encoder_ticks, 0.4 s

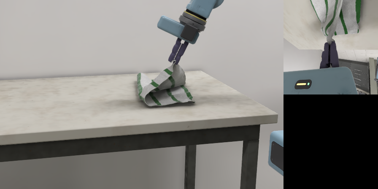R joints 17 65 84 111 -90 61 -86, 478 323 967, 8 41 -91, -29 -86 -42, 2. Torso joints 525. Camera -650 718 1188, 93 -25 -26, -26 -97 1
2246,2786,3003,3310,1024,2737,1064,2,525

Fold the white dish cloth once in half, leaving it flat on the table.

2320,2857,2950,3458,836,2580,1170,0,525
